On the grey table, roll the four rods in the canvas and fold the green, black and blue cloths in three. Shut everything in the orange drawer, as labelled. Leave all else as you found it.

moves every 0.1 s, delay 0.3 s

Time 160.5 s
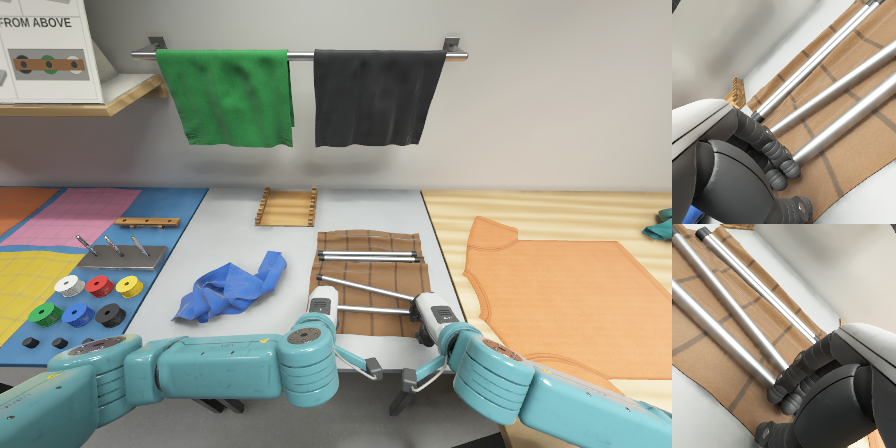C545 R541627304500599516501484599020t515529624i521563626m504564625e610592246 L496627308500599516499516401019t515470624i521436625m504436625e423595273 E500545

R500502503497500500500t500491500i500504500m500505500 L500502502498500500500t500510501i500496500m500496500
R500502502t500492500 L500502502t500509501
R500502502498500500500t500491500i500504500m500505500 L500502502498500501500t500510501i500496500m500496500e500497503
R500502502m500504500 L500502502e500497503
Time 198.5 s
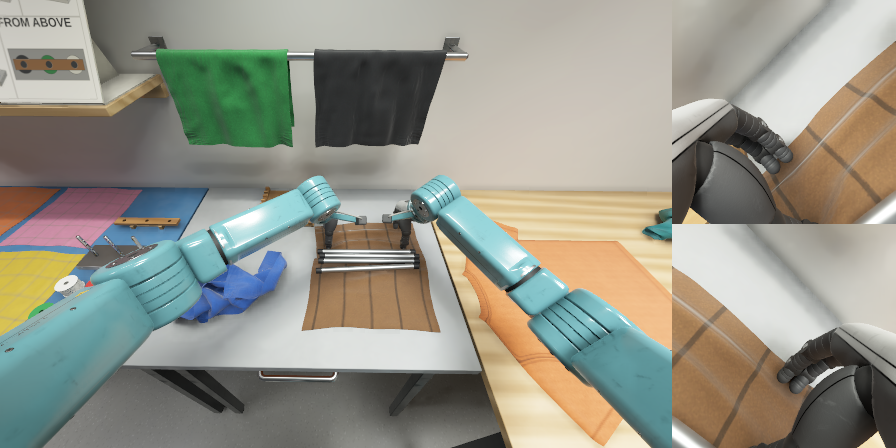C545 R544627366500600493502507600063t515510625i521588625m505588625e581584282 L496626366500600496499496400059t515490625i521416626m504416625e441571294 E500545

R500501497t500494499i500505499m500505500 L500500497501500500500t500503500i500497500m500497500
R500501498500500500500t500494500i500502500m500505500 L500500498t500506500i500494500m500494500
R500501498i500498500 L500501498t500504500i500497500m500497500
R500501497t500496501i500499501m500505501 L500501497t500506500i500495500m500495500
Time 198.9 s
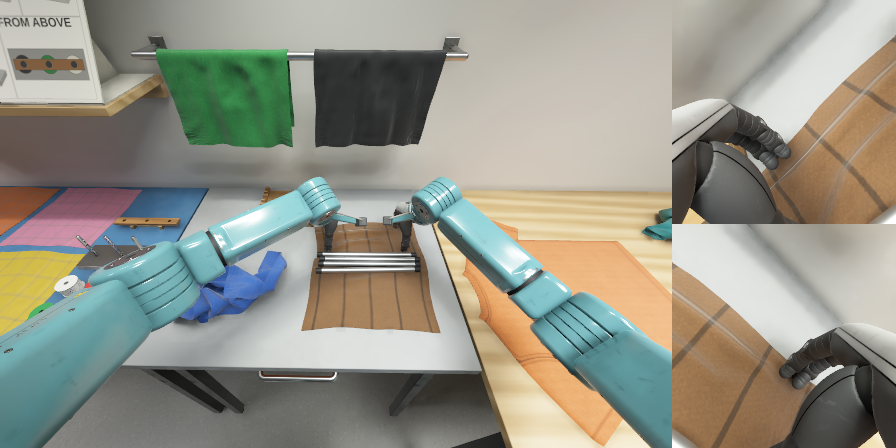C545 R544627365500600494502506600075t515504625i521595625m504595625e582585282 L496626365500600496499496400070t515496625i521411626m504411626e440572294 E500545

R500501497t500497500 L500500497
R500501498500500501500t500496500i500503501m500505501 L500500498t500504500i500495500m500495500
R500501498t500496500i500503500m500505500 L500500498t500503500
R500501497500500500500t500496500i500503500m500505500 L500501497t500504500i500496500m500496500
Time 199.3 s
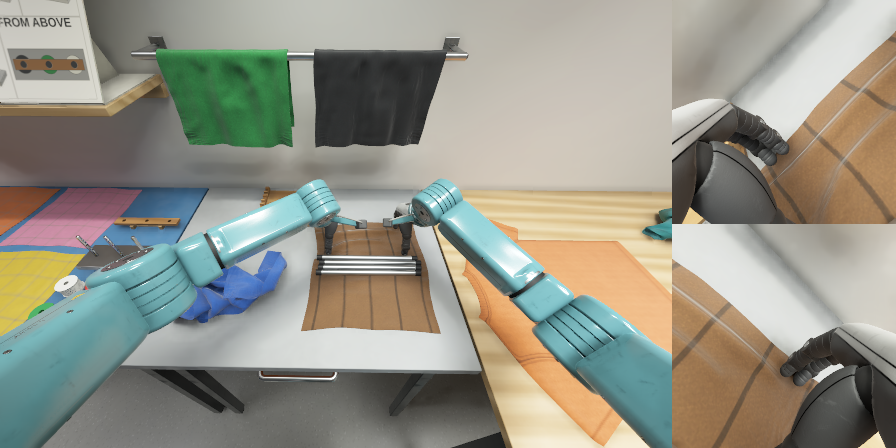C545 R544627364500600494502506600084t515498625i521596625m504599625e582585281 L496626364500600497499497400081t515501625i522405626m504405626e439573293 E500545

R500501497t500496499i500504499m500505499 Lm500497500
R500501498m500505499 L500500498t500504499i499497499m500496500
R500501498m500503500 L500500498501500500500
L500500498
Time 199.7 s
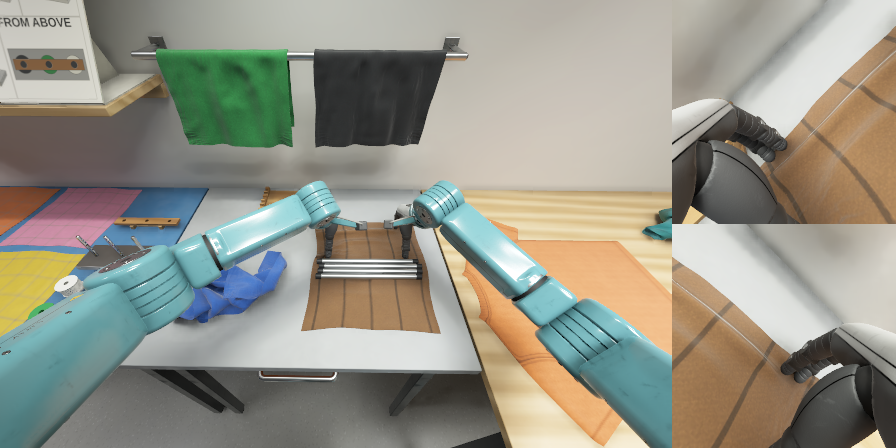C545 R544627363500600495502505600094t515493625i522600626m504604625e583586280 L496626363500600497499497400092t515506625i522399626m504400626e438573293 E500545

Rm500500501 Li500497499
Rt501499500m500499500
Rm500498500
R500500500501500500500t500502500i500497500m500498500 Lt500497501i501498500m500501500
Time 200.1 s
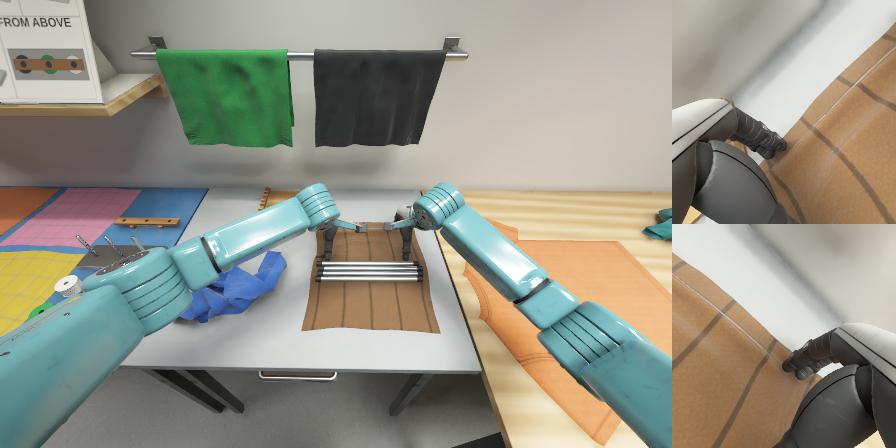C545 R544627362500600495502505600096t515491624i522603625m504608625e584586279 L496626362500600498499498400096t515510624i521400626m504397626e437574293 E500545

R500497499506499500500i500497501m500494501e509501494 L501498500505500500500t500496501m500500499
R500493498512499500500t500504500i500496500m500494500 L501495500509500500500t500492502i500501500m500501500
R500493497510500500500t500503500i500497500m500495500 L500496498508500500500t500491502i500503501m500502500
R500497497t500505500i500496500m500495500 L500499497t500498500i500504500m500504500
